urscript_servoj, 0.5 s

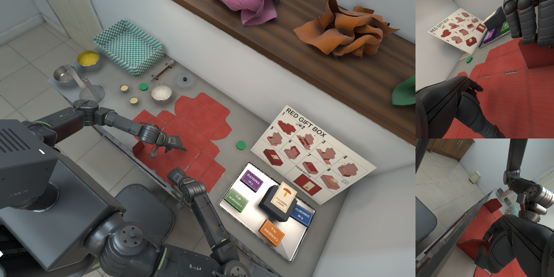R joints 45 71 -79 133 77 -35 -39, 323 -132 55, 15 12 -98, 0 99 12, 3, tips 15 26 91, 16 46 92, 5 37 63, -8 34 56, -18 33 50. L joints 46 27 -75 110 32 -64 34, 434 -36 30, 0 -1 -100, -69 72 -1, 61, tips 13 11 103, 13 -88 104, 5 -37 63, -9 -34 56, -17 -33 50. Torso joints 685. Base. Camera 206 -308 967, 37 19 -91, 61 -79 8
servoj([0.7916, 1.2356, -1.3815, 2.3228, 1.3355, -0.6159, -0.6833]) # right
rq_move(244) # right
set_thumb([0.015, 0.026, 0.091]) # right
set_index([0.016, 0.046, 0.092]) # right
set_middle([0.005, 0.037, 0.063]) # right
set_ring([-0.008, 0.034, 0.056]) # right
set_little([-0.018, 0.033, 0.050]) # right
servoj([0.8086, 0.4651, -1.3119, 1.9285, 0.5529, -1.1168, 0.5955]) # left
rq_move(64) # left
set_thumb([0.013, 0.011, 0.103]) # left
set_index([0.013, -0.088, 0.104]) # left
set_middle([0.005, -0.037, 0.063]) # left
set_ring([-0.009, -0.034, 0.056]) # left
set_little([-0.017, -0.033, 0.050]) # left
set_torso([0.685])
set_base([0.000, 0.000, 0.0000])

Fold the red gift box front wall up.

servoj([0.7810, 1.2536, -1.3846, 2.3319, 1.3013, -0.6027, -0.6858]) # right
rq_move(255) # right
set_thumb([0.015, 0.031, 0.089]) # right
set_index([0.017, 0.040, 0.090]) # right
set_middle([0.005, 0.037, 0.061]) # right
set_ring([-0.008, 0.034, 0.054]) # right
set_little([-0.018, 0.033, 0.049]) # right
servoj([0.7761, 0.4223, -1.3356, 1.8414, 0.4900, -1.0762, 0.6218]) # left
set_thumb([0.013, 0.010, 0.103]) # left
set_index([0.013, -0.089, 0.103]) # left
set_middle([0.005, -0.037, 0.062]) # left
set_ring([-0.009, -0.033, 0.055]) # left
set_base([0.000, 0.000, -0.0002])
